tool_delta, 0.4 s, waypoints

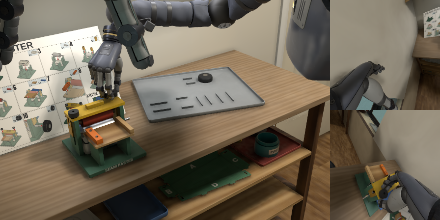R -165 468 966, 0 100 0, -38 0 -92, 29, tips 15 25 124, 23 69 126, 6 69 125, -10 40 65, -22 39 58. L -81 104 287, 0 100 0, 99 0 -12, 96, tips 15 12 123, 21 -106 124, 4 -106 125, -13 -107 122, -28 -104 102. Base. Camera 619, -2 48 88, 100 4 0

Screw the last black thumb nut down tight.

R500500499500500430499t501500500i500499500m500500500r500500501l501500502 L500500500 B500500500
